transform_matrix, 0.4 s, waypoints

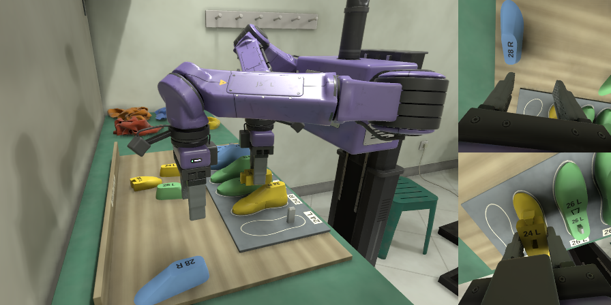R 416 168 932, 0 0 -100, -23 -97 0, 41. L 601 279 958, 0 0 -100, 1 -100 0, 64. Base. Camera 683 731 1249, -30 -87 -38, -95 32 1
right matrix: 0.973 -0.231 -0.001 0.416 -0.231 -0.973 0.002 0.168 -0.002 -0.002 -1.000 0.932; gripper: 0.041
left matrix: 1.000 0.006 0.000 0.601 0.006 -1.000 -0.001 0.279 0.000 0.001 -1.000 0.958; gripper: 0.064
base: 0.000 0.000 0.000

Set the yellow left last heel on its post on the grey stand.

right matrix: 0.973 -0.231 -0.002 0.415 -0.231 -0.973 0.003 0.168 -0.003 -0.003 -1.000 0.932; gripper: 0.031
base: 0.000 0.000 0.018
